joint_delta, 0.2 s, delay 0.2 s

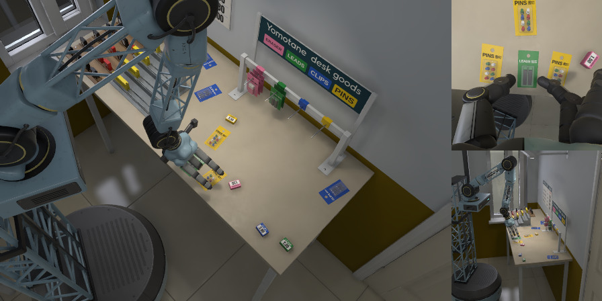R joints 7 52 5 143 -7 -32 66, 483 17 902, 29 10 -95, 42 -91 3, 43, tips 0 -35 176, 30 125 157, 0 32 178, -30 125 157. Torso joints 705. Base. Camera 303 -620 2087, 23 45 -86, 92 -39 4

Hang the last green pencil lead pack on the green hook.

R502544497473498484494499t500501500i500499500m500499500r500500500 B500500500
